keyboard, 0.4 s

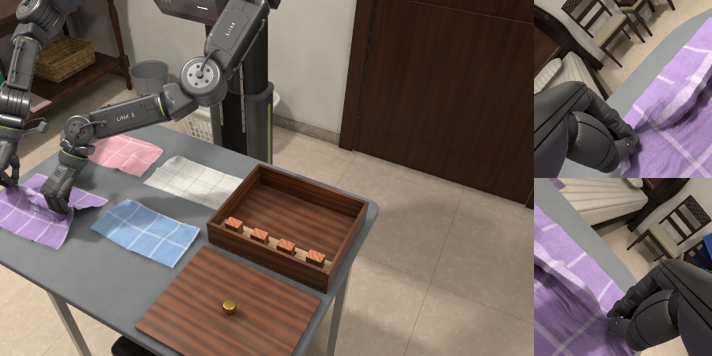R -639 792 875, -2 100 -5, -33 -6 -94, 0, tips 13 33 103, 18 41 105, 3 37 105, -10 38 102, -24 40 92. L -489 794 796, -3 100 -4, 60 5 80, 0, tips 12 -36 102, 18 -38 104, 3 -40 106, -11 -38 102, -23 -40 92. Base. Camera 848, 0 66 75, 100 0 0

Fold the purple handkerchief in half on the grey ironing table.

R> a4 r41 s9 k4 e1 j1 L> a6 r41 s10 k4 e1 j3
